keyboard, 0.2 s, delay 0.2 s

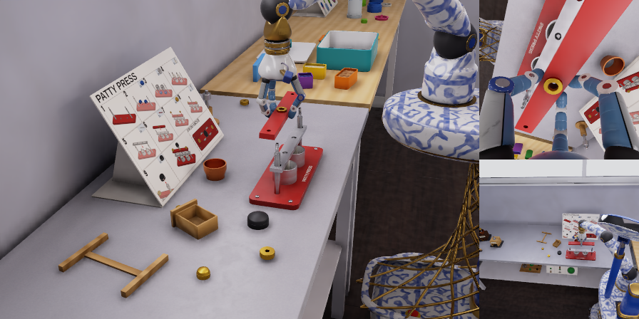R 78 496 1253, 1 100 -1, -95 1 31, 33, tips 0 -33 147, 15 14 144, -16 14 144. Base. Camera 669, -1 45 89, 100 3 0

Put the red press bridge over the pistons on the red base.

> d9 f5 s3 k1 e1 x15
